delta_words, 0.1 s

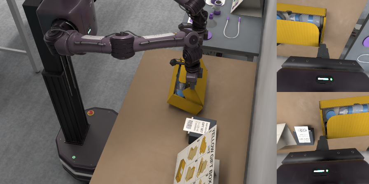R 183 1245 1137, 6 100 1, 21 -3 98, 0. L 240 1245 1397, 5 100 -3, 20 2 98, 0. Base. Camera 1456, -4 74 67, 100 6 0

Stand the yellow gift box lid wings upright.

R right 8 down 2 away 4 tipaway 1 L right 5 down 2 near 7 tipnear 1 B500500500
